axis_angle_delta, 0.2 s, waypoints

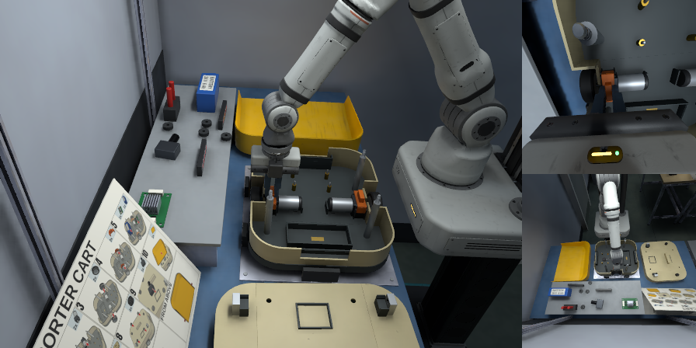R 515 77 84, 1 1 -100, -100 -1 -1, 11. Base. Camera 572 857 769, -3 -78 -63, -100 -1 6

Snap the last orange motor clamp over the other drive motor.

position: 0.0 0.0 0.2; rotation: -0.72 0.17 0.67 0.9; gripper: 2.5
base: 0.0 0.0 0.0
